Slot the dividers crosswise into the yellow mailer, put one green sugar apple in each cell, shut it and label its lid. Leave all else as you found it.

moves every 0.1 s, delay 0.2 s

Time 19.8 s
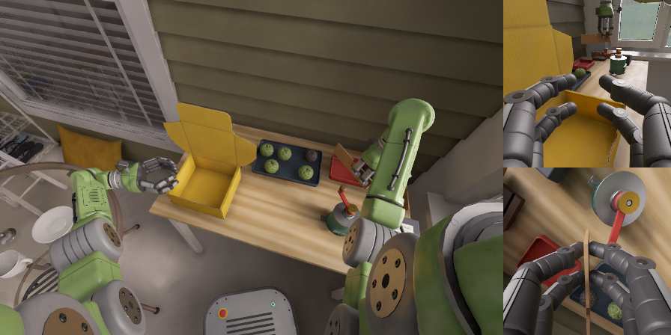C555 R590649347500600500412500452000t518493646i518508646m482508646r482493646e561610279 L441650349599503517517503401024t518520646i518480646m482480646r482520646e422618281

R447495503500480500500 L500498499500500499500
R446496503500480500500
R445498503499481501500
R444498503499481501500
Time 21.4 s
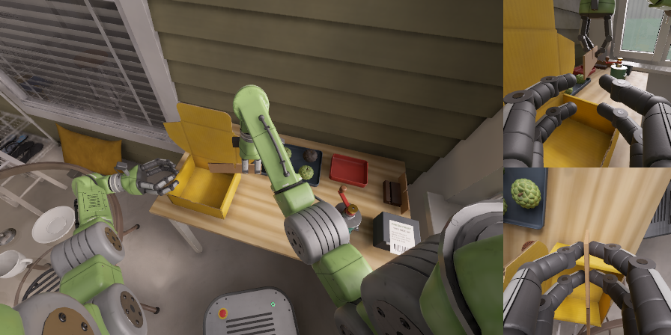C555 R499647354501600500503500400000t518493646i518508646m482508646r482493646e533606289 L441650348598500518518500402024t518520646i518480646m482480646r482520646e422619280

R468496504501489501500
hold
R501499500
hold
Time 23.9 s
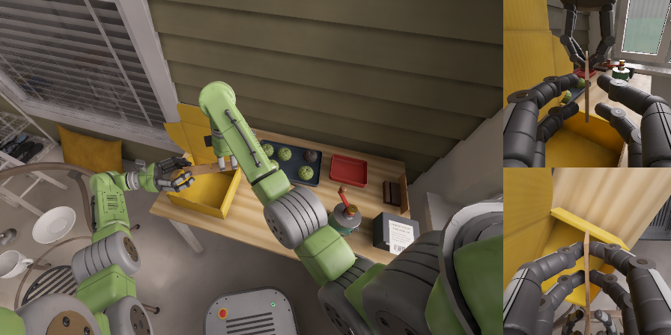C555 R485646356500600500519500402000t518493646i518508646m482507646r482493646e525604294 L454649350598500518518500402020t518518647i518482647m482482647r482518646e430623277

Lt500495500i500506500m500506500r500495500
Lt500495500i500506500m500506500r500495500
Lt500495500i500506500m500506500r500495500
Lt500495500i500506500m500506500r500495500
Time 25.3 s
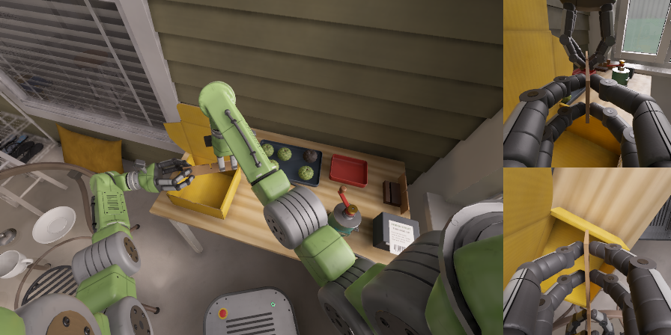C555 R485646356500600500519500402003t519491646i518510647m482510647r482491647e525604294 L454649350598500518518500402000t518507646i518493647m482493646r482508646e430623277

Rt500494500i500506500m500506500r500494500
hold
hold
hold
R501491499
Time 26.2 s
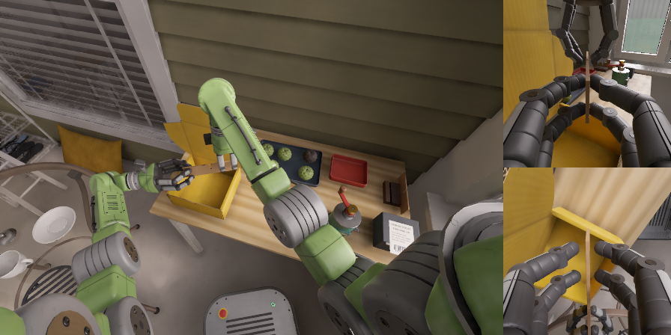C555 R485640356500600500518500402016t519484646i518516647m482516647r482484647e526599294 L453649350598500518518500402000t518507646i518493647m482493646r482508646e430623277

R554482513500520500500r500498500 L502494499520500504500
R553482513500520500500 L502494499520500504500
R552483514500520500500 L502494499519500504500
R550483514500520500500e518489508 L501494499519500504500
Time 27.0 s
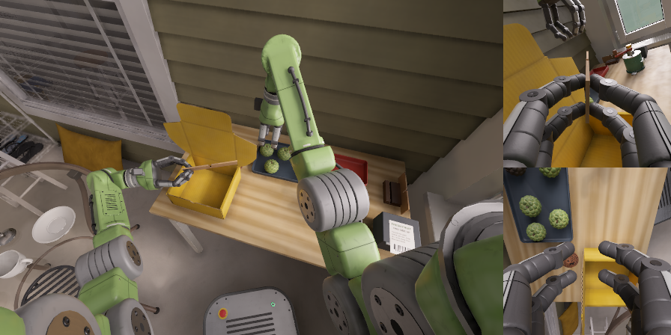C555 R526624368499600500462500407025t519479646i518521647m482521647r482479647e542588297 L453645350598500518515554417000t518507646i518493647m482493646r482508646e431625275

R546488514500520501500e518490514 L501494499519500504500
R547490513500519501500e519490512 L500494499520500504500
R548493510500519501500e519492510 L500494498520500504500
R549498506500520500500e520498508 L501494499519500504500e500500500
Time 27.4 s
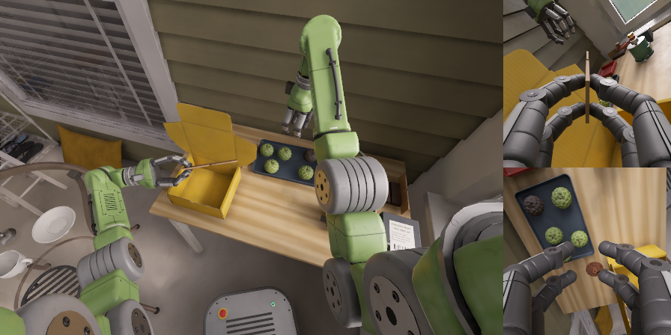C555 R545620374497600499438498422025t519479646i518521647m482521647r482479647e549583302 L453643350598500518512576436000t518507646i518493647m482493646r482508646e431626274

R551506501500520500500 L501494499519500504500
R551513495500519500500 L501494499520500503500
R550520488500517499500 L500494498520500503500
R548525483500516499500 L500494499520500504500
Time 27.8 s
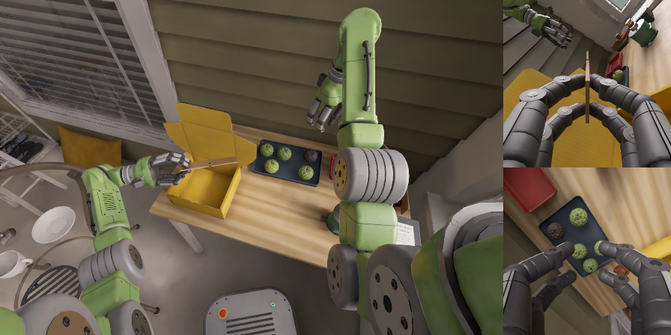C555 R563620376496600500421497439025t519479646i518521647m482521647r482479647e558584303 L454641350598500518508589456000t518507646i518493647m482493646r482508646e432627274

R546528481500515499500 L500494499519500504500
R545529480500514499500 L500494499519500504500
R545530480500514499500 L500495499520500504500
R545530481500514499500 L500495499520500504500
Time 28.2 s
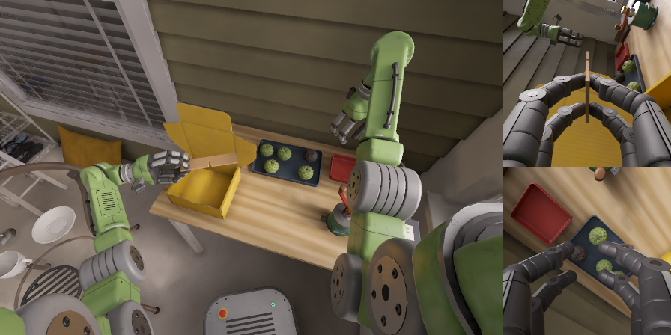C555 R583631370497600500409497459025t519479646i518521647m482521647r482479647e565593298 L453639350598500518503598482000t518507646i518493647m482493646r482508646e432628273

R545529481500514499500 L500496499519500503500
R545529481500514499500 L500497499519500503500
R545529480500514499500 L500498499520500504500
R545529480500514499500 L500497499520500504500
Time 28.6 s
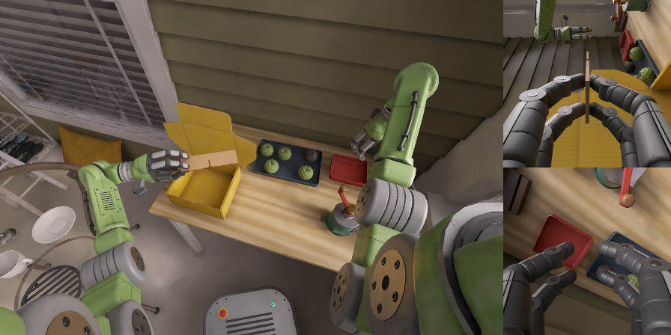C555 R601644362497600501403498478025t519479646i518521647m482521647r482479647e571601294 L453637350598500518498599510000t518507646i518493647m482493646r482508646e432629273

R545529480500514498500 L500498498520500504500
R544529481500514498500 L500498498519500503500
R545529481500514499500 L500497499519500503500
R545529481500514499500 L500497499520500504500
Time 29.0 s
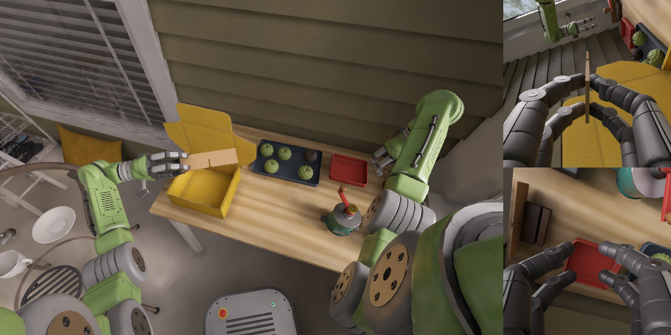C555 R620656354498600500400498497025t519479646i518521647m482521647r482479647e578608292 L453636350598501518492592538000t518507646i518493647m482493646r482508646e432630273

R545529481500514499500 L500498499520500504500
R544528481500514498500 L499498499519500504500
R545528481500514498500 L499497499519500503500
R535522485500511498500 L499497499520500503500
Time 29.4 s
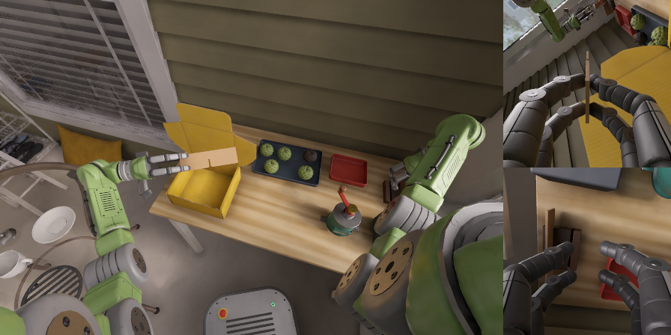C555 R641670346499600500402499520025t519479646i518521647m482521647r482479647e587611291 L453636350598500518488576564000t518507646i518493647m482493646r482508646e432630273

R518511492500506499500 L500498499520500504500
L499498499520500504500
L498498498519500504500
L498498498519500503500
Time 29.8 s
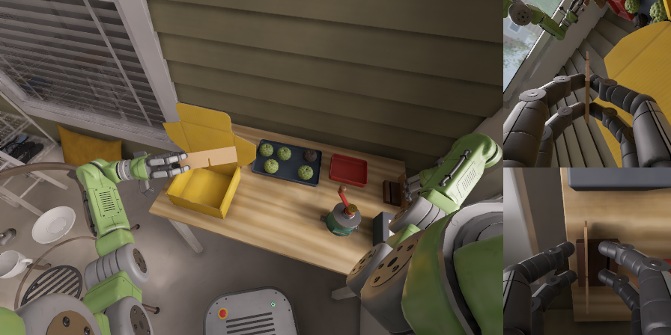C555 R650677342499600500405499530025t519479646i518521647m482521647r482479647e592612291 L453635350598501519484557581000t518507646i518493647m482493646r482508646e432631273

R499498499 L499498499520500503500
L500497499520500504500
L500497499519500504500
L500497499519500504500
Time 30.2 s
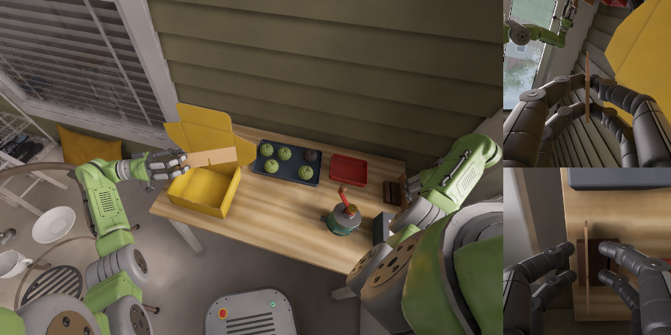C555 R650676342500600500405500530025t519479646i518521647m482521647r482479647e592612291 L453634350598500518482532593000t518507646i518493647m482493646r482508646e432632273

L499498499520500503500
L499498498516500503500
L499499498508500501500
hold
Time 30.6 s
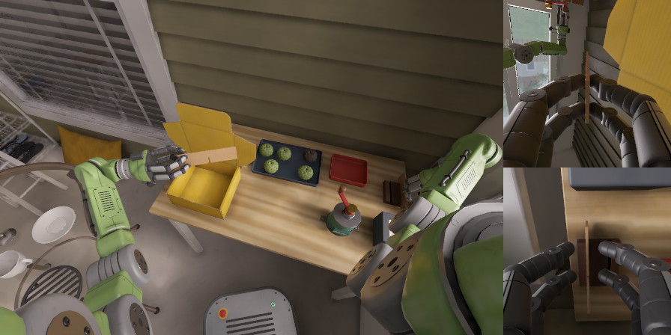C555 R650676342500600500405500530025t519479646i518521647m482521647r482479647e592612291 L453633350598500519481504598000t518507646i518493647m482493646r482508646e432632273

hold
hold
Lt500489494i500516492
hold
R498498499 L498499499
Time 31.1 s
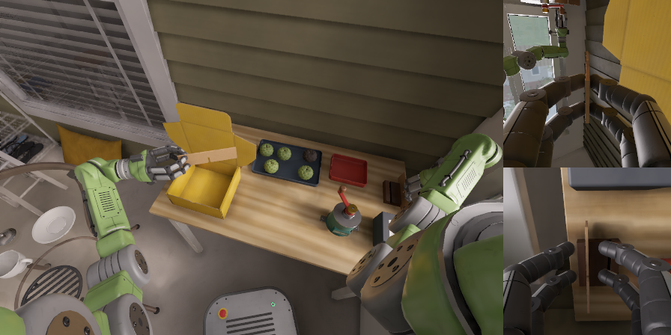C555 R650676342500600500405500530025t519479646i518521647m482521647r482479647e592612291 L453633350598500519481500598000t518507646i518493647m482493646r482508646e432633273

hold
hold
L499500498
hold
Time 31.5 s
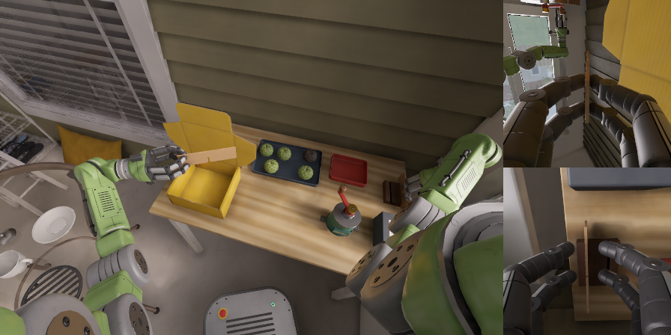C555 R650676342500600500405500530025t519479646i518521647m482521647r482479647e592612291 L453633350598500519481500598000t518507646i518493647m482493646r482508646e432632273

R499501498t500502500i500497500m500497500r500503500
R499512498i500497499m500497499r500503499 L499497499
R500523498t500505498i500491497m500491497r500508497 L499495499
R500526499t500503500i500497500m500497500r500503500
R500522499t500503499i500496499m500496499r500504499 L500498499
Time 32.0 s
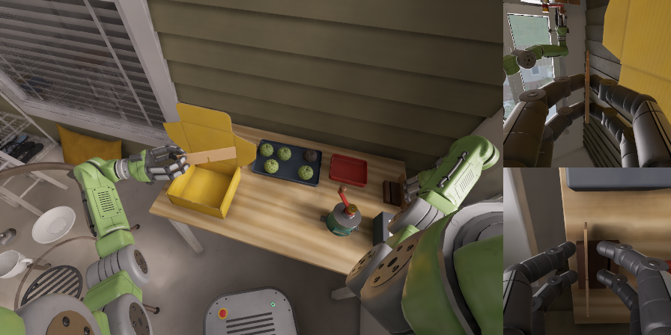C555 R650681342500600500405500530018t519482646i518517646m482517646r482483645e592613291 L453632350598500519481500598000t518507646i518493647m482493646r482508646e432632273

R499519499t500499501i500502501m500501501r500498501
R499516499t500501500i500498500m500498500r500502500
R499509499t500505499i500492498m500492498r500507498
Rt499500500i500499500m500499500r500500501
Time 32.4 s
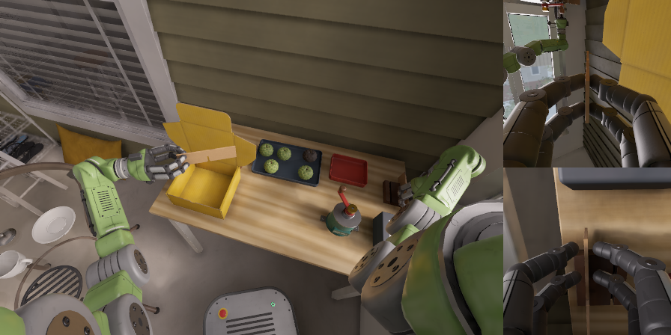C555 R650689342500600500405500530015t519484646i518515646m482514646r482485646e593616291 L453632350598500519481500598000t518507646i518493647m482493646r482508646e432632273

Rt500498501i500504501m500504501r500497501
Rt500500501i500501502m500501502r500499502
Rt500503501i500497501m500497501r500503501
Rt500504500
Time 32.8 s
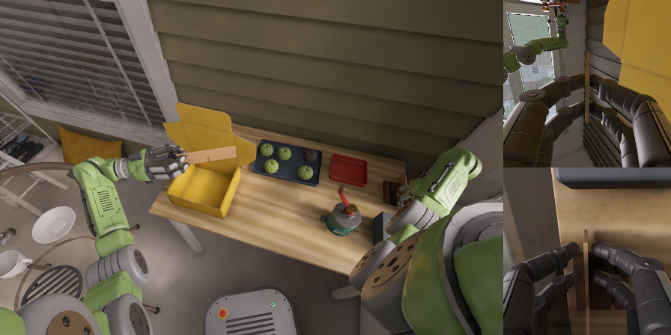C555 R650690342500600500405500530013t518485646i518514646m482514646r482486646e593616291 L453632350598500519481500598000t518507646i518493647m482493646r482508646e432632273

Rt500505500i500495500m500495500r500505500
Rt500505500i500495500m500495500r500506500
Rt500505500i500495500m500495500r500506500
Rt500501499i500497498m500497498r500503498
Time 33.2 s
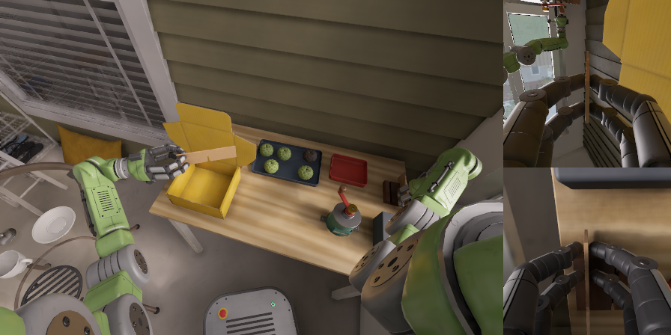C555 R650690342500600500405500530002t518490647i518509647m482509647r482491647e593616291 L453632350598500519481500598000t518507646i518493647m482493646r482508646e432632273

R499494499t500505497i500491495m500491495r500509495
R499488499t500510495i500485492m500485492r500515492
R500482499t500511495i500484492m500484492r500517492
R500479499
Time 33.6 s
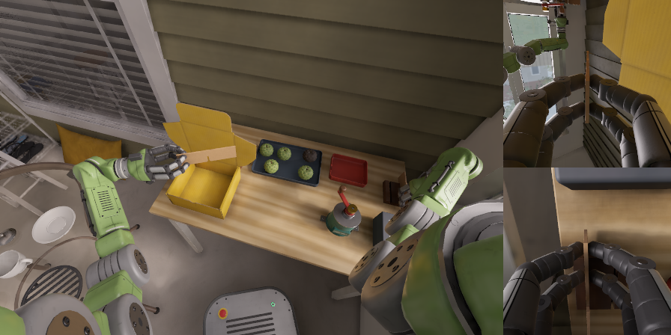C555 R649688342500600500405500530000t518492646i518507646m482507646r482492646e592616291 L453632350598500519481500598000t518507646i518493647m482493646r482508646e432632273

R500476499
R496474500
R479475505
R460478511500501501500
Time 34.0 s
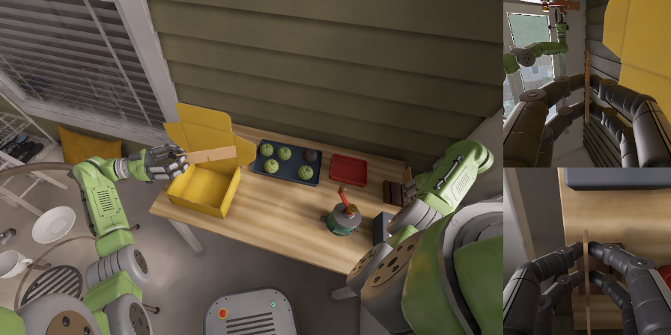C555 R649679342500600500405500530000t518492646i518507646m482507646r482492646e592613290 L453632350598500519481500598000t518507646i518493647m482493646r482508646e432632273

R449480514e472503498
R448479515500501501500
R448480515499501501500 Lt500490495r500483491
R448480515
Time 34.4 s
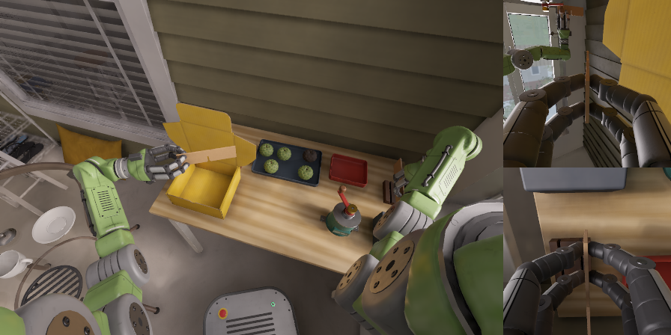C555 R632671347500600500405500531000t518492646i518507646m482507646r482492646e581614289 L453632350598500519481500598000t518507646i518493647m482493646r482508646e432632273

R448480516500501502500
R448480516500501502500
R448480515
R448480515499501502500
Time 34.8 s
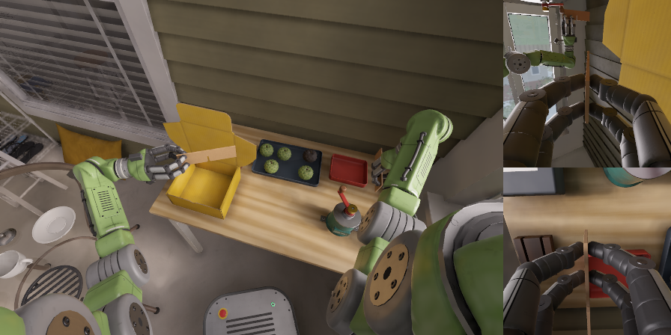C555 R611663354499600500405499532000t518492646i518507646m482507646r482492646e572611289 L453632350598500519481500598000t518507646i518493647m482493646r482508646e432632273

R448481514
R448481514
R447484512
R445486511
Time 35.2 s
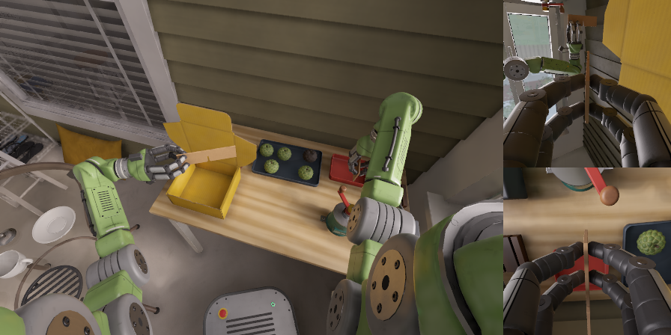C555 R590655360498600499406499533000t518492646i518507646m482507646r482492646e564606289 L453632350598500519481500598000t518507646i518493647m482493646r482508646e432632273

R444490507501498500500e481502502 Le500499501
R444492503e481506499
R445494497501498500500e481506495
R445493492500498500500e482505494 Le499499501
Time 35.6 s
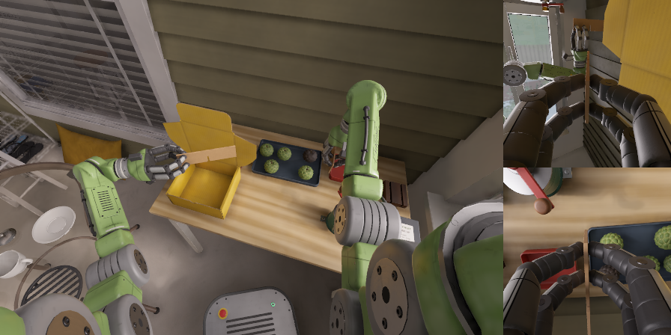C555 R568650364499600500405499532000t518492646i518507646m482507646r482492646e557605289 L453632350598500519481500598000t518507646i518493647m482493646r482508646e432632273

R446494486500498500500e483506490
R447494483500498500500e484506489 Le500498501
R447495480500498500500e485505488
R448496479500498500500e485504489
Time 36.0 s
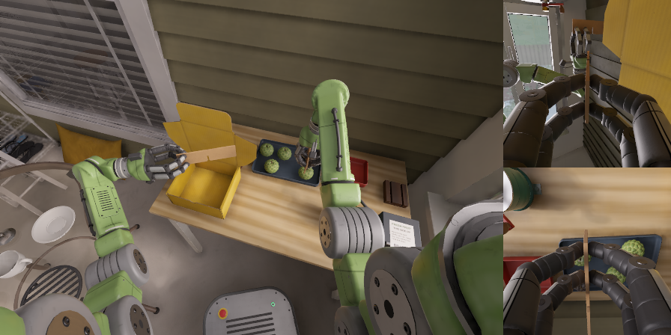C555 R545648359500600501404500529000t518492646i518507646m482507646r482492646e549607285 L453632350598500519481500598000t518507646i518493647m482493646r482508646e432631273

R449499476499497501500e487505488 Le500500501
R451501474499497501500e488506488 Le500498501
R453504470500497501500
R454507467500497500500
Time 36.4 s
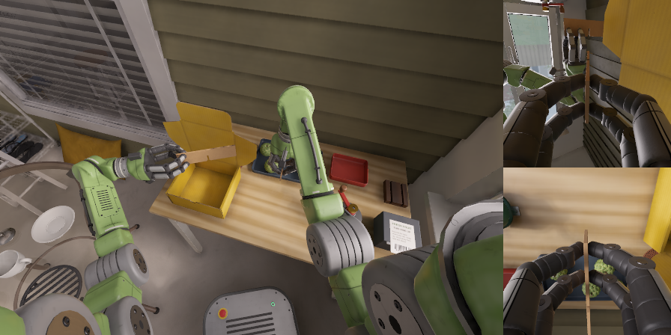C555 R524646350500600501403500526000t518492646i518507646m482507646r482492646e544609280 L453631350598500519481500598000t518507646i518493647m482493646r482508646e433631273

R457509464499496500500
R459510463499496500500
R460512463500496501500
R460511464500496501500
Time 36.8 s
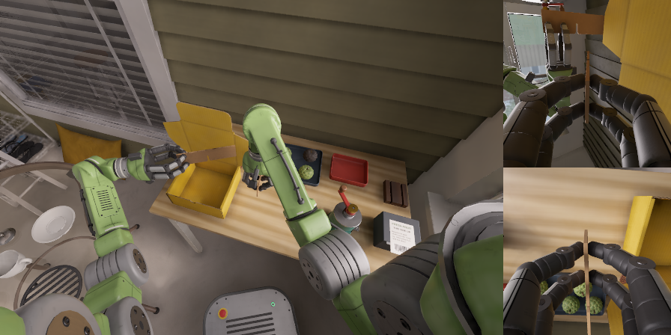C555 R506650336501600501402501521000t518492646i518507646m482507646r482492646e541611272 L453631350598500518482500598000t518507646i518493647m482493646r482508646e433631273

R458508470500493501500
R458502481499490500500
R466492505499485501500
R476483527499482501500
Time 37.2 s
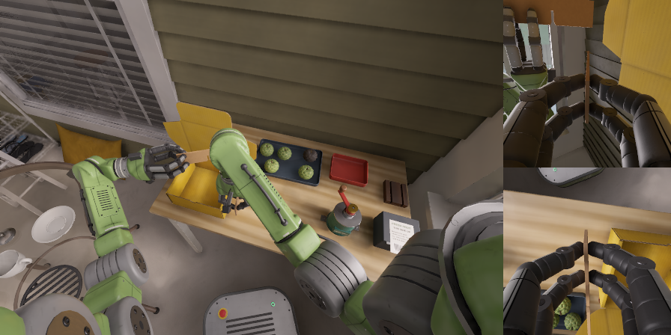C555 R488653325501600501401501511000t518492646i518507646m482507646r482492646e537612269 L453631350598500519481500598000t518507646i518493647m482493646r482508646e432631273

R484478542499481501500e473490538 Le500499501
R488477543500482501500e477485537
R494484529500488501500e487487523
hold
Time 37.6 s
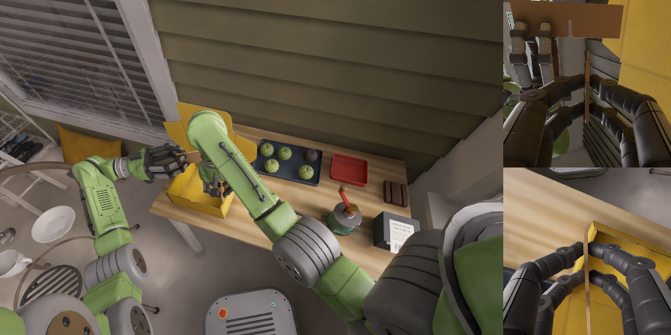C555 R480646339501600500401501486000t518492646i518507646m482507646r482492646e527607282 L453632350598500519481501598000t518507646i518493647m482493646r482508646e433630273

R503499499501499501500
hold
hold
R501500500
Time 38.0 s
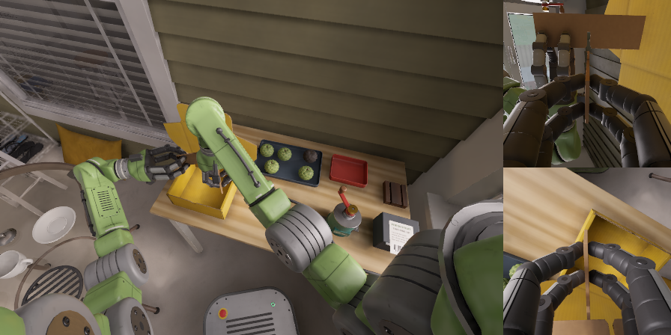C555 R480645341500600500402500481000t518492646i518507646m482507646r482492646e526606284 L453632350598500519481500598000t518507646i518493647m482493646r482508646e433631273

hold
L502500500
L503499500
hold
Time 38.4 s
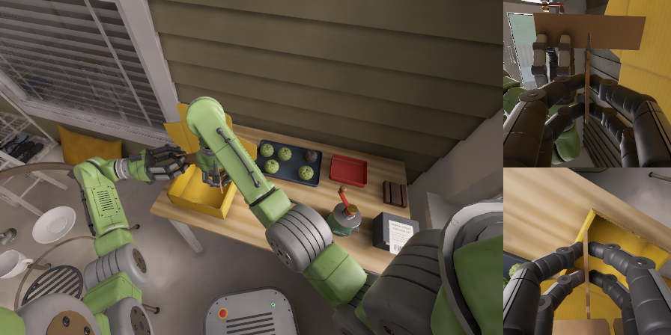C555 R480645342500600500402500481000t518492646i518507646m482507646r482492646e526606284 L454633350598500519481500598000t518507646i518493647m482493646r482508646e433631273

hold
hold
R496500498 L501504499
R490500497 L501508499
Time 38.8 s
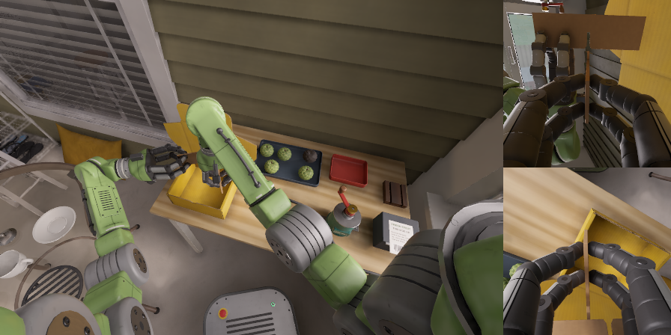C555 R480645342500600500402500481000t518492646i518507646m482507646r482492646e526606284 L454633351598500519481500598000t518507646i518493647m482493646r482508646e433631273

R488500497e493493502 L501507499e500507500
R488499497 Le500507500
R493499497
hold
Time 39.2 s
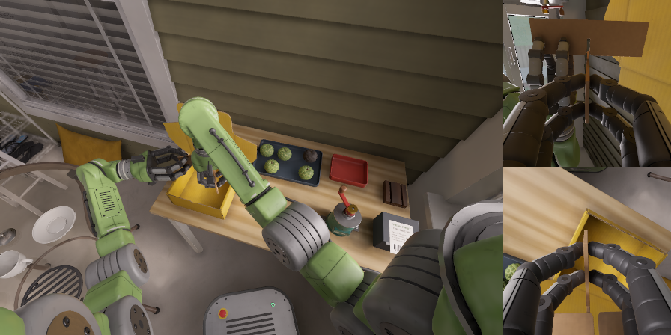C555 R475645341500600500402500481000t518492646i518507646m482507646r482492646e524603285 L454634350598500519481500598000t518507646i518493647m482493646r482508646e433632273

L501502498
L501506499
L501508499
L501509499
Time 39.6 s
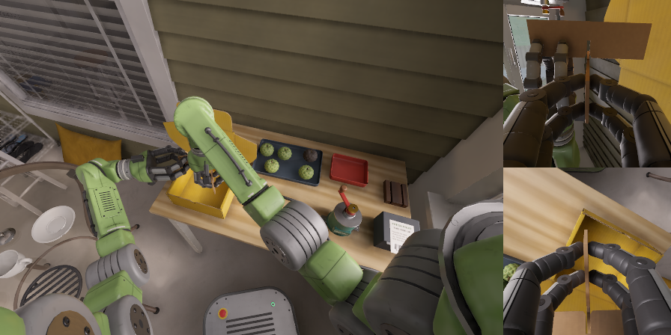C555 R474644340500600500402500481000t518492646i518507646m482507646r482492646e524603285 L454635350598500519481500598000t518507646i518493647m482493646r482508646e433632273

L501514499
L501520499
L501524499
L501523499t500492497i500512495m500512494r500487494
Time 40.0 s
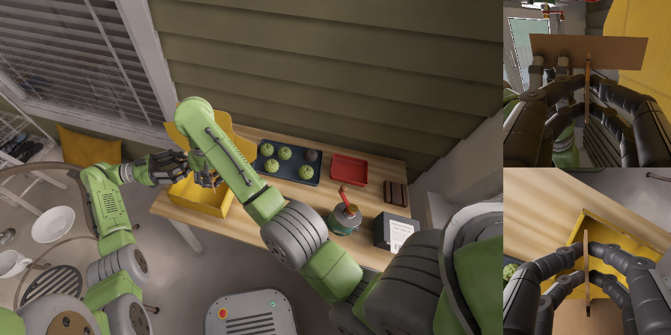C555 R474644340500600500402500481000t518492646i518507646m482507646r482492646e524603285 L454641350598500518482501598000t518507646i518493647m482493646r482508646e433633273

L501515499t500497499i500504498m500504498r500496498
Ri500486493m500485493 Lt500501500i500499500m500499500r500501500
Li500499500m500499500r500501500
Lt500502500i500499500m500499500r500501500
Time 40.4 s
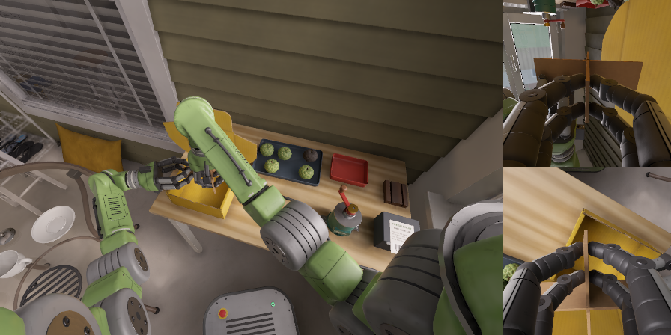C555 R474644340500600500402500481000t518492646i518507646m482507646r482492646e524603285 L454648350598500518482500598001t518508646i518491647m482492647r482509646e432633274

Lt500502500i500498500m500498500r500502500
Lt500506500i500493500m500493500r500506500
hold
hold
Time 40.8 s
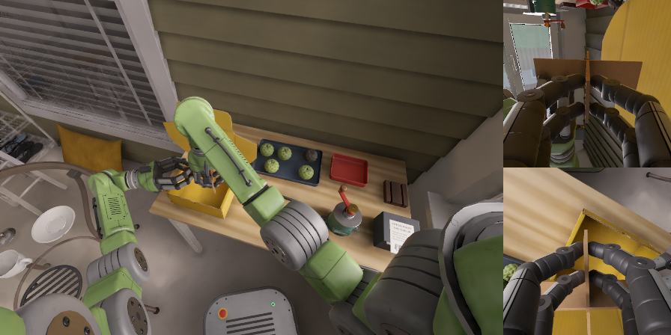C555 R474644340500600500402500481000t518492646i518507646m482507646r482492646e524603285 L454648350598500519481500598007t518512646i518488647m482489647r482512646e432633274

hold
L499499499
L488499497
L476499494i500500499
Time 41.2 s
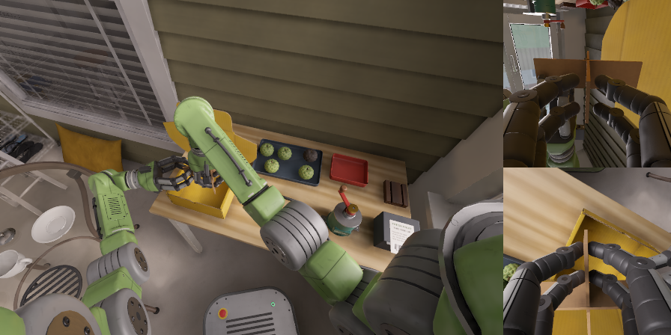C555 R474644340500600500402500481000t518492646i518507646m482507646r482492646e524603285 L454648350598500519481500598016t518515646i518484647m482484647r482516647e432633274

R501499499 L469499493
L470500493499499501500
L478499494496495504500
R500501499500501500500 L487498495492490507500
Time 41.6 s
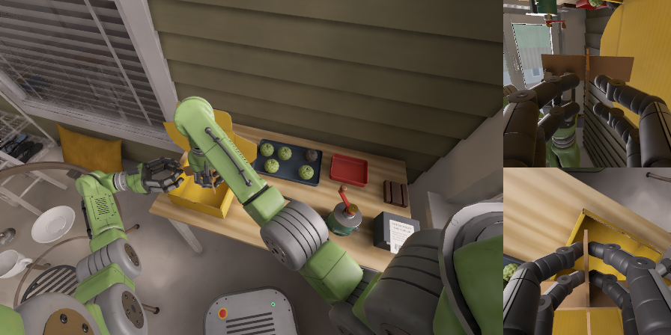C555 R474644340500600500402500481000t518492646i518507646m482507646r482492646e524603285 L442648348598500519481501598015t518515646i518484646m482484647r482516647e426630276

R492508501500507500500 L492497496489488508500
R482515503500513500500 L492496496489487508500
R475520505500517500500 L492497497489487508500
R473521506501518500500 L491498497489487508500
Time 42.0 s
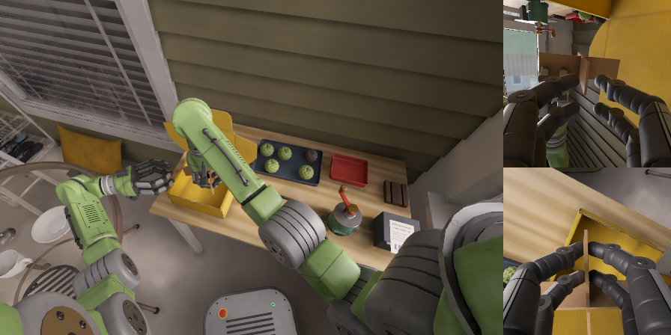C555 R470648341500600500400500490000t518492646i518507646m482507646r482492646e521604287 L437647347593514533465511593015t518515646i518484646m482484647r482516647e428633268

R473521506501518501500 L492498497488487508500
R474521505501517501500 L492498497489487508500
R475521504501517501500 L493497497489487508500
R476519504501517501500t500511494r500516492 L494497497490488507500
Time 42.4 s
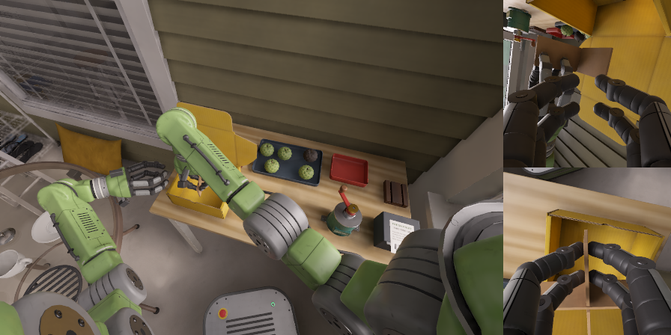C555 R460657344501600500401501515000t518492646i518507646m482507646r482492646e514604290 L433648347583531546447520582015t518515646i518484646m482484647r482516647e433635261

R484511502501511501500 L497498498493493505500
R494504501 L499499499497497502500
hold
hold
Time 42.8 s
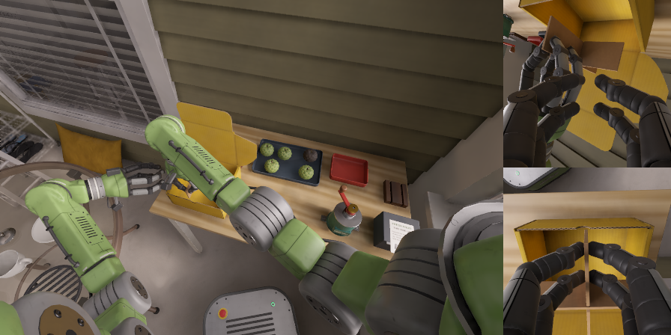C555 R453662345501600500405501531000t518492645i518507646m482507646r482492646e509604293 L430647347575541552436524573015t518515646i518484646m482484647r482516647e436635259

hold
hold
L501499498
R502500499 L502499498
hold
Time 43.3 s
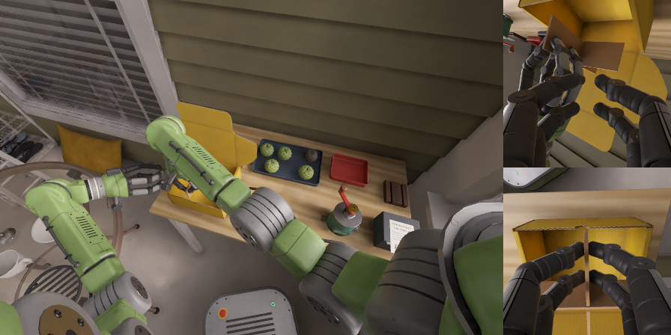C555 R453662346500600500405500531000t518492645i518507646m482507646r482492646e509604293 L430647347575541552436524573015t518515646i518484646m482484647r482516647e436635258

R502499499
hold
hold
R506511506 L483499491496494502500e498493496
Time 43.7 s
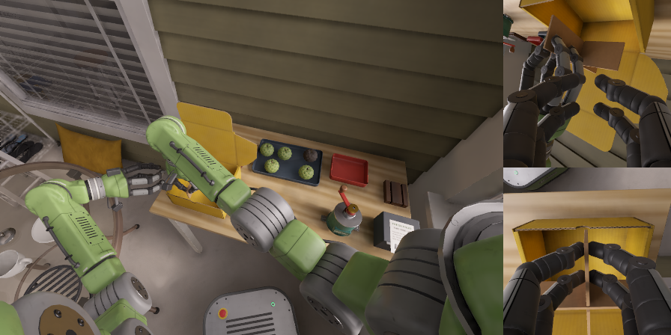C555 R453662345500600500405500531000t518492645i518507646m482507646r482492646e510604293 L431647346575541552436524573015t518515646i518484646m482484647r482516647e436635258

R510525512 L465499482491488505500e496491493
R509538510 L456499478489485506500e495492492
R504545503 L457500479488484506500e495496494
R502546500e500511501 L457500479488484506500e492496496
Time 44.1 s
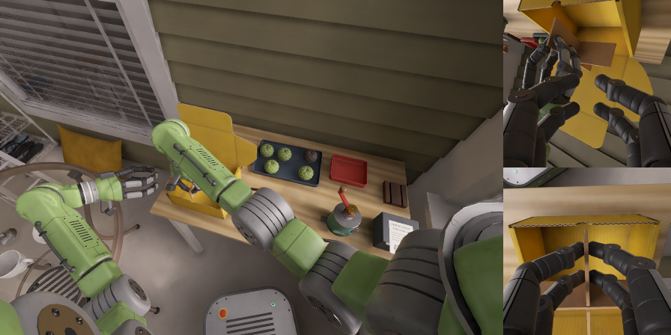C555 R455670349500600500405500531000t518492645i518507646m482507646r482492646e510608294 L421649342567548556428527564015t518515646i518484646m482484647r482516647e435635256

R501542500 L457499479488484506500
R501532502e497510504 L457499479488485506500e494495499
R502522502t500508496i500489495m500488495r500512494 L457499480488485506500
R502510501t500503499i500496499m500496499r500504499 L457500480488485506500
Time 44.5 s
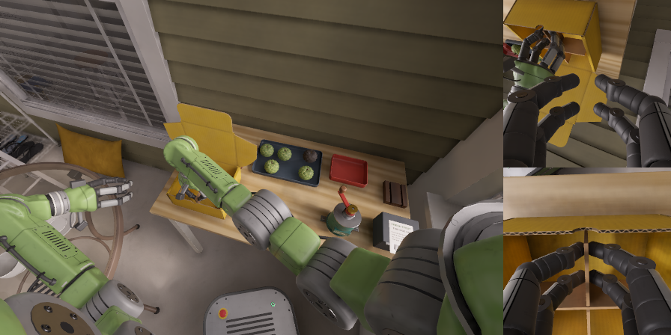C555 R455688349501600500405501531000t518492645i518507646m482507646r482492646e509612296 L403649334550563560414529541015t518515646i518484646m482484647r482516647e432632254

Rt500499500i500501500m500501500r500499500 L457499480488484507500
Rt500499500i500501500r500499500 L457499479488484507500
R501500499t500499499i500502499m500502499r500499499 L457499480489484506500
Rt500498500i500502500m500502500r500498500 L458500480488484506500
